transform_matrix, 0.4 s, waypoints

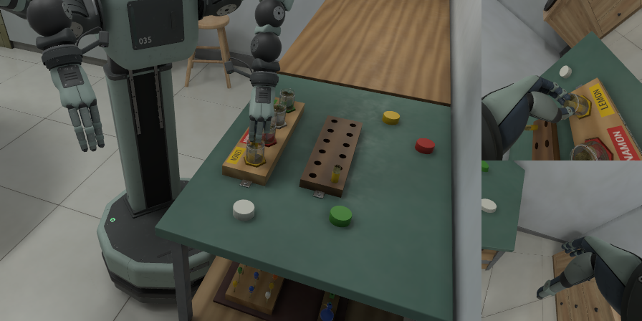R 492 -265 231, 0 0 -100, 100 0 0, 81, tips 13 -10 103, 18 89 104, 3 90 105, -11 90 102. L 478 97 99, -5 1 -100, -86 51 4, 12, tips 13 -25 105, 20 -50 105, 5 -50 105, -9 -35 51. Base. Camera 1187 -352 667, -68 40 -61, 48 87 3
right matrix: 0.000 1.000 -0.002 0.492 1.000 0.000 0.001 -0.265 0.001 -0.002 -1.000 0.231; gripper: 0.081; thumb: 0.013 -0.010 0.103; index: 0.018 0.089 0.104; middle: 0.003 0.090 0.105; ring: -0.011 0.090 0.102
left matrix: -0.510 -0.859 -0.048 0.478 -0.860 0.511 0.007 0.097 0.018 0.044 -0.999 0.099; gripper: 0.012; thumb: 0.013 -0.025 0.105; index: 0.020 -0.050 0.105; middle: 0.005 -0.050 0.105; ring: -0.009 -0.035 0.051
base: 0.000 0.000 0.000

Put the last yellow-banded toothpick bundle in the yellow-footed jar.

left matrix: -0.511 -0.858 -0.047 0.479 -0.860 0.511 0.008 0.098 0.018 0.045 -0.999 0.101; gripper: 0.021; thumb: 0.013 -0.020 0.105; index: 0.020 -0.056 0.105; middle: 0.005 -0.056 0.105; ring: -0.009 -0.034 0.051
